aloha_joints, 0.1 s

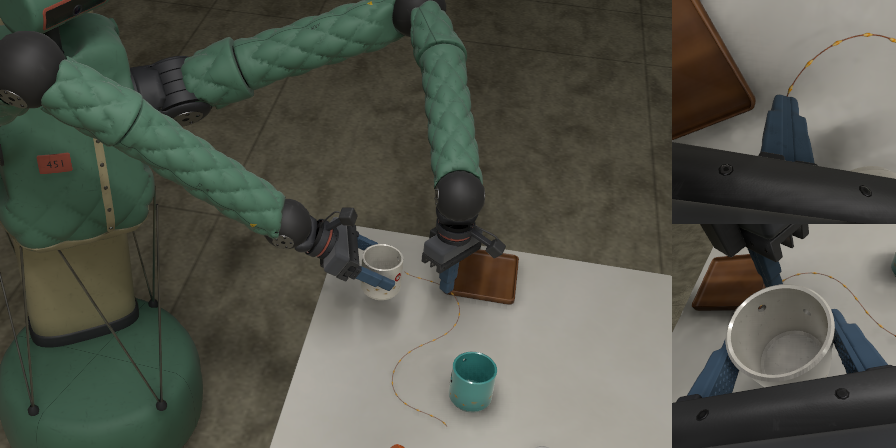R joints 133 -12 -130 96 160 12 165, 693 443 931, 33 80 -50, 92 -38 0, 74. L joints -35 119 27 100 111 -75 -140, 728 560 879, 0 0 -100, 30 -96 0, 0. Torso joints 454. Camera 1862 -240 2110, -70 35 -62, 42 91 3
[-0.618, 2.070, 0.480, 1.748, 1.936, -1.312, -2.446, 0.00, 2.326, -0.214, -2.271, 1.682, 2.786, 0.204, 2.875, 0.68, 0.454]

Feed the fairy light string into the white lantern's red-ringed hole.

[-0.621, 2.073, 0.481, 1.743, 1.940, -1.312, -2.441, 0.00, 2.377, -0.245, -2.271, 1.746, 2.833, 0.261, 2.883, 0.59, 0.454]
